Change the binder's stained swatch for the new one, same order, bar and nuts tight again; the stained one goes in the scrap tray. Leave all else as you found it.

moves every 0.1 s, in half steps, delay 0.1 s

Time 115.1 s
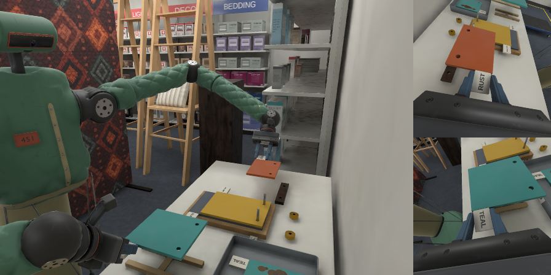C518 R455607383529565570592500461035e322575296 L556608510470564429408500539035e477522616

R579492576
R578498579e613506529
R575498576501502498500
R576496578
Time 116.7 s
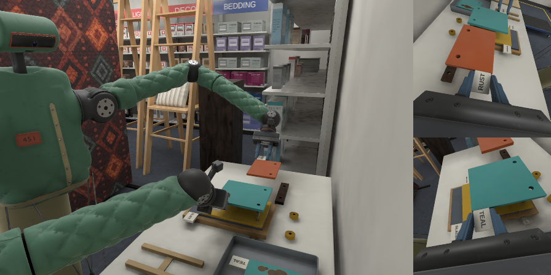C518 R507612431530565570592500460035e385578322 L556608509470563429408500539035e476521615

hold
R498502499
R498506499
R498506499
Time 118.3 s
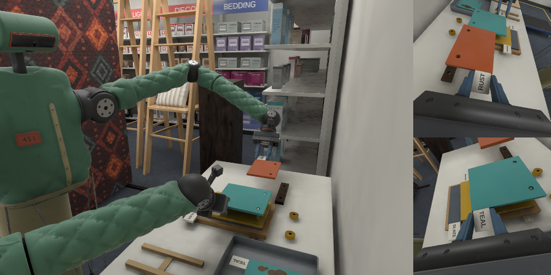C518 R507615431530565570592500460035e384580322 L556608510470563429408500539035e476521615

hold
R498506499
R498518499
R496530501
R496532501
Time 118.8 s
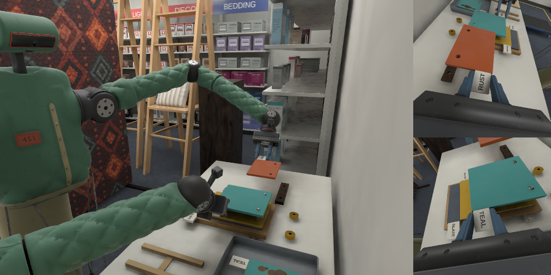C518 R507619431530565570592500460035e384583323 L556608510470563429408500539035e476521615

R496526499
R498516499
R498506499
hold
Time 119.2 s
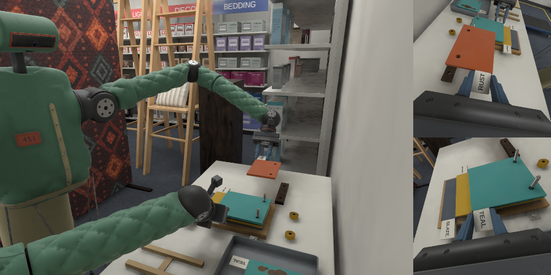C518 R507624431530565570592500460035e384585323 L556608510470563429408500539035e476521615

hold
R498496501500498500516
hold
hold
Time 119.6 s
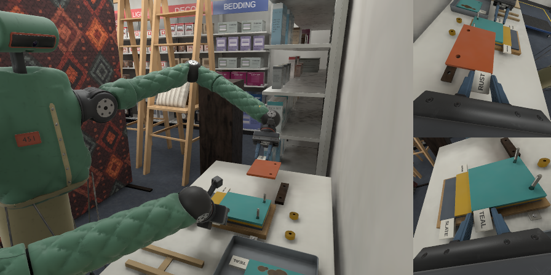C518 R507624431530565570592500461051e384585323 L556608510470563429408500539035e476521615

hold
R495492497 L493494496
R494484495e507492502 L488494487
R495466491500502500504 L481494470
R493448485 L475494451e518530490
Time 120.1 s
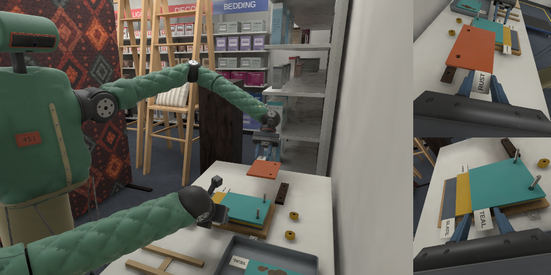C518 R507622430530565570592500461051e383583322 L555608508470564429408500539035e477522615

R500440471502504499506 L466494435e523526485
R517442451503508497500 L459492418e529520477
R532452434503512497500 L456492409e533510469
R543464422504516499500 L457492406
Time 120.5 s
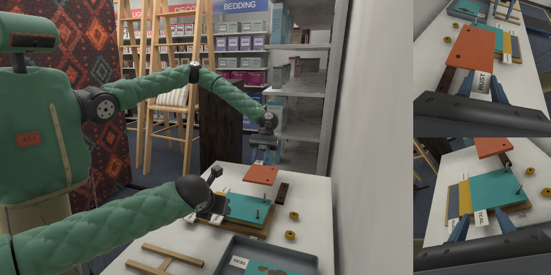C518 R509611422534564569590500456057e381578319 L548608492469564429408500540035e481522611

R551472418506520498500 L458494410
R553474417505522496500 L458494408
R547474425505518496500 L460498416
R537476437503516497500 L467506431
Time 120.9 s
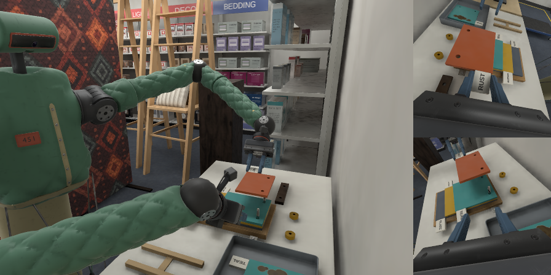C518 R520605405544561566583501444057e379577317 L540608473469564429408500540035e487518602

R526484455501512498500 L477514457
R517488472501508498500 L487516483
R510492484 L495512497
L497504503
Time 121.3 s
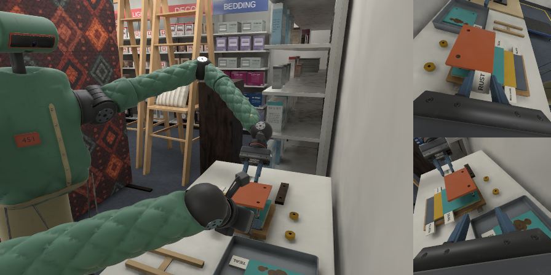C518 R525603396549559564579501438057e379576317 L536612465470563429408500539035e490517598

L496498501
hold
hold
L496498501
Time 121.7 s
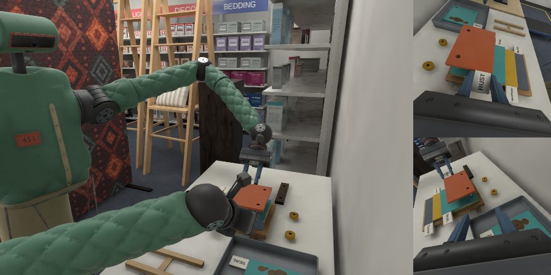C518 R526603395550559564579500438057e379576317 L536612464470563429408500539035e490517598

L499504502
L499506502
R498496499 L496506501
L496504501
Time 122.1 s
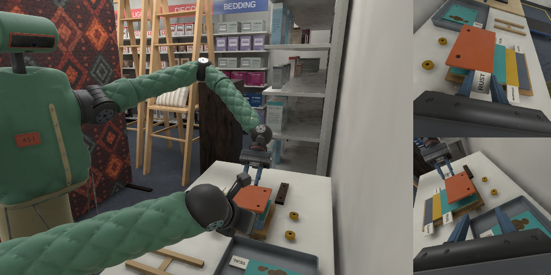C518 R526603395550559564579500438057e379576317 L536614465469563429408500539035e491518597

L496502501
L496500501
hold
hold
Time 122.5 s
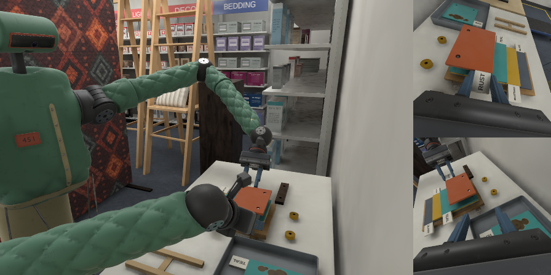C518 R526603395550559564579500438057e379576317 L536615465470563429408500539035e491519597

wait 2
L496502501
L496512501
L497520503
L499524502
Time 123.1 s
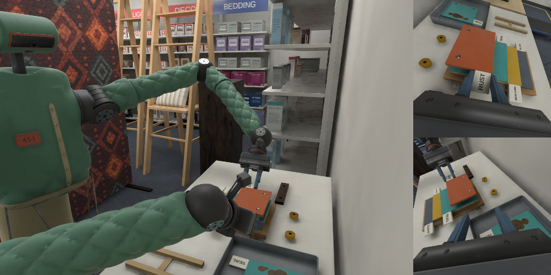C518 R526603395550559564579500438057e379576317 L536618465469563429408500540035e492520596

L498520501
L496510501
L496502501
L496496501
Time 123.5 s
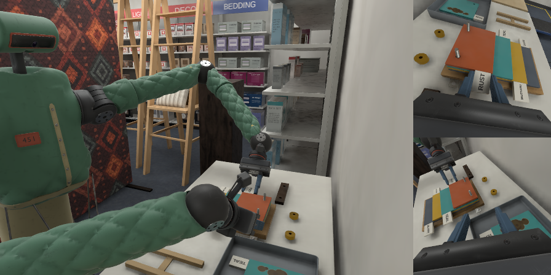C518 R526603395550559564579500438057e379576317 L536622465469563429408500539035e493522596

hold
hold
L496496501500500500516
hold
hold
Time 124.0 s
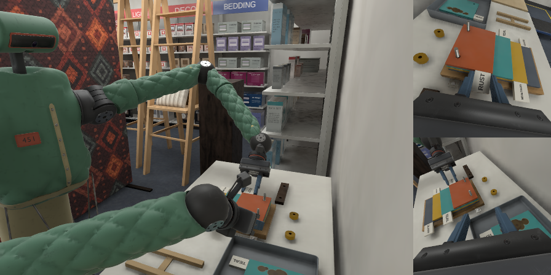C518 R526603395550559564579500438057e379576317 L536622465469563429408500539043e493522596

hold
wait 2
L499490502
L499482504e508490485
L501466510500500500505
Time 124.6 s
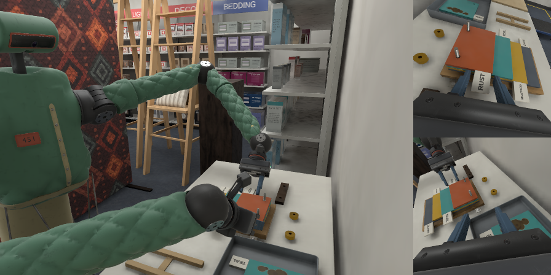C518 R526603395550559564579500438057e379576317 L537622465469563429408500539051e493521596

L505446515
L522448525500500500507
L548470536
L570500544498500501500
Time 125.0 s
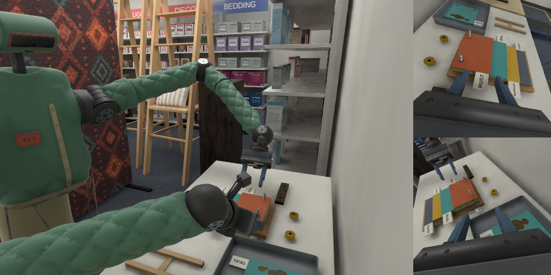C518 R525603395550559564579500438057e379576317 L541613469469563429408500539058e490519599

L580520543
L584528542498500501500
L581528540496500501500
L572524539
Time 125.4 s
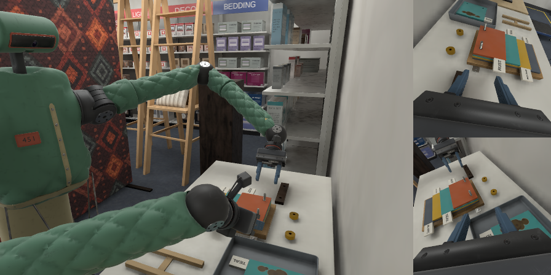C518 R526603395550559564579501438057e379576317 L559618478468561428408499540058e494524594

L565522535
L547514525
L530508518498500499500
L516502510
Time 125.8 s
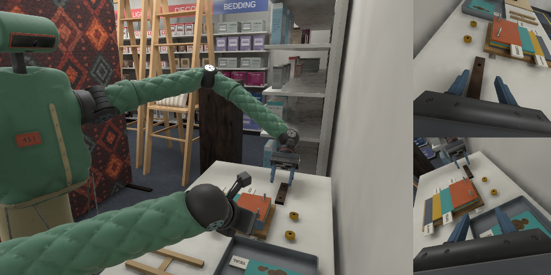C518 R526603395550559564579500438057e379576317 L572623484468560427408500540058e498527589

hold
hold
hold
L495502497
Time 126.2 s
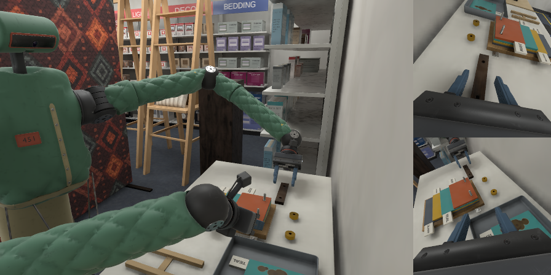C518 R526603395550559564579500438057e378576317 L573624485468560426408501540058e499527589

L494510493
L492520488
L491526484e527496450
L492522488502498499500e527492450
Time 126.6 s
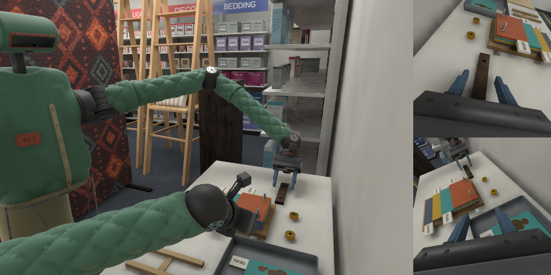C518 R526603395550559564579500438057e379576317 L572629482468560426408500540058e501527585

L493514492e523496458
Le518504470
L496498499500500500500
R496496501
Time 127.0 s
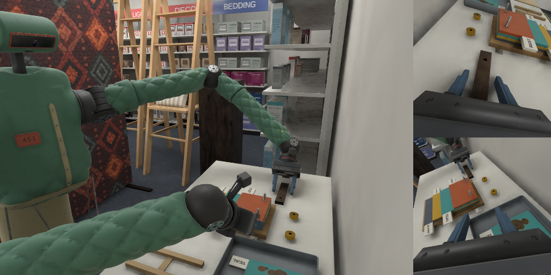C518 R526603395550559564579500438057e379576317 L572631481469560426408500539058e502526583

hold
L498494501500500500460
L498494501500500500460
L496494501500500500460
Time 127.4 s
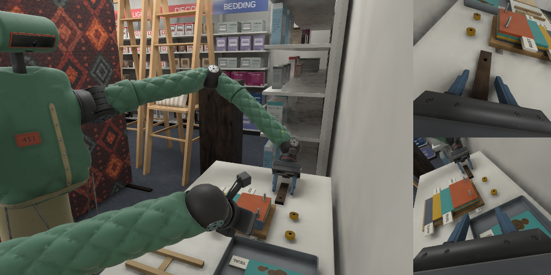C518 R526603395550559564579500438057e378576317 L572631481469560426408500539043e502526582

L496494501500500500460
L496496501500500500490
L498496501499500498490
L496494501499500498490
L496494501500500500500
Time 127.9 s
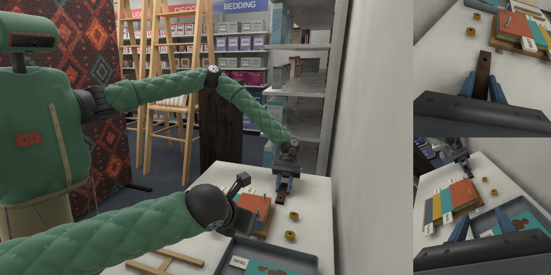C518 R526603395550559564579500438057e378576317 L572631481469560426408500539031e502526583

hold
hold
hold
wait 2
L498484501
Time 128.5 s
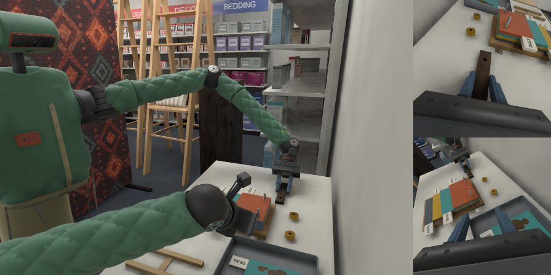C518 R526603395550559564579500438057e378576317 L572631481469560426408500539031e502526583

L498468501
L496444501
L496426501
L496414501
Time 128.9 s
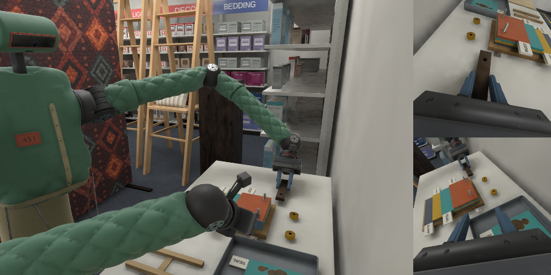C518 R526603395550559564579500438057e378576317 L572623481469560426408500539031e499522586

L493412496
L480424477e500468485
L465438452
L449464428
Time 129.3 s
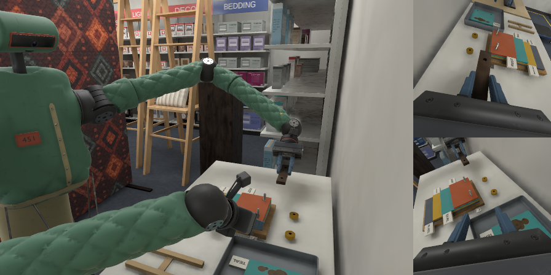C518 R525603395550559564579500438057e378576317 L569607478469560426408500539031e496515588

L438486412
L434498405
L435498409
L433498409e528486439
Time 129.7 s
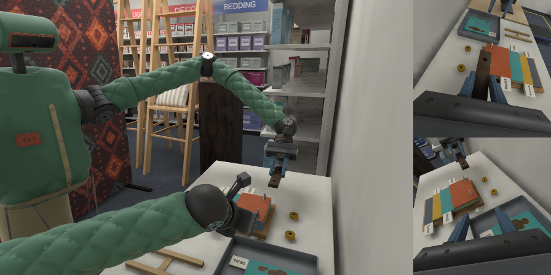C518 R526603395550559564579501438057e379576317 L557605459469560427408500539031e498510582

L435498409e529486435
L442506419e527490438
L453512435
L470518463
